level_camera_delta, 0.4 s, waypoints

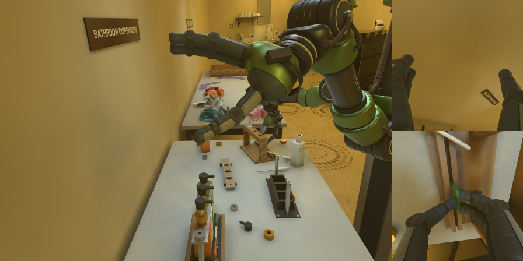R 319 591 1272, -29 95 -7, -93 -30 -22, 0, tips 0 -8 145, 12 8 146, -12 7 146. L -12 82 370, -98 8 -19, 19 73 -66, 126, tips 0 75 145, 12 -74 147, -12 -74 147. Base. Camera 653, -2 37 93, 100 7 0

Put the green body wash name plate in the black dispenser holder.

R500469500t500514493i500490495m500489495 L500500500500500500500 B500500500
